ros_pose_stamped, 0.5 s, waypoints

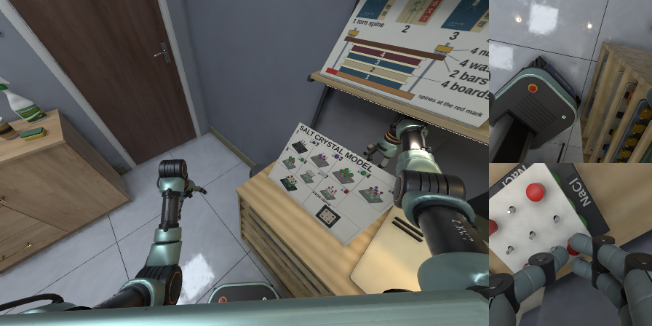R 580 -587 899, 0 0 -100, 99 14 0, 1, tips 0 -10 146, 12 8 147, -12 8 147. L 474 213 805, 0 0 -100, 73 -68 0, 126, tips 0 75 145, 12 -74 147, -12 -74 147. Base. Camera 132 -5 1459, 65 -3 -76, -4 -100 0
right_pose: {position: {x: 0.5804, y: -0.5874, z: 0.8989}, orientation: {x: 0.654, y: 0.756, z: 0.001, w: 0.000}}
right_gripper: {position: 0.0009}
right_thumb: {thumb_x: 0.0000, thumb_y: -0.0102, thumb_z: 0.1458}
right_index: {index_x: 0.0115, index_y: 0.0080, index_z: 0.1470}
right_middle: {middle_x: -0.0115, middle_y: 0.0077, middle_z: 0.1471}
left_pose: {position: {x: 0.4744, y: 0.2132, z: 0.8046}, orientation: {x: 0.917, y: 0.398, z: -0.001, w: 0.000}}
left_gripper: {position: 0.1261}
left_thumb: {thumb_x: 0.0000, thumb_y: 0.0751, thumb_z: 0.1454}
left_index: {index_x: 0.0115, index_y: -0.0741, index_z: 0.1465}
left_middle: {middle_x: -0.0115, middle_y: -0.0741, middle_z: 0.1465}
base: {forward: 0.0000, left: 0.0000, turn_left: 0.000}

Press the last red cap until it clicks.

right_pose: {position: {x: 0.5802, y: -0.5878, z: 0.8914}, orientation: {x: 0.654, y: 0.756, z: 0.001, w: 0.000}}
right_gripper: {position: 0.0000}
right_thumb: {thumb_x: 0.0000, thumb_y: 0.0209, thumb_z: 0.1278}
right_index: {index_x: 0.0115, index_y: -0.0176, index_z: 0.1341}
right_middle: {middle_x: -0.0115, middle_y: -0.0179, middle_z: 0.1342}
left_pose: {position: {x: 0.4743, y: 0.2131, z: 0.8046}, orientation: {x: 0.917, y: 0.398, z: -0.001, w: 0.000}}
